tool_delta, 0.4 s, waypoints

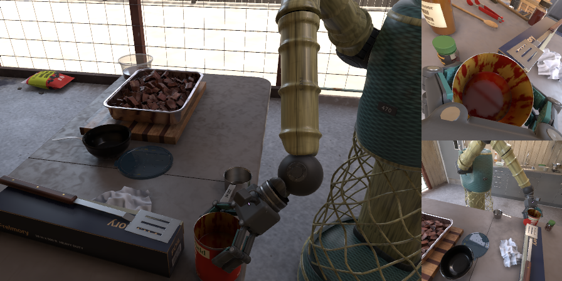R 3 566 506, -74 65 -18, -23 0 97, 107. Camera 1507, 0 53 85, 100 1 0

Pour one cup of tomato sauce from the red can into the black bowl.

R500500500500500500478
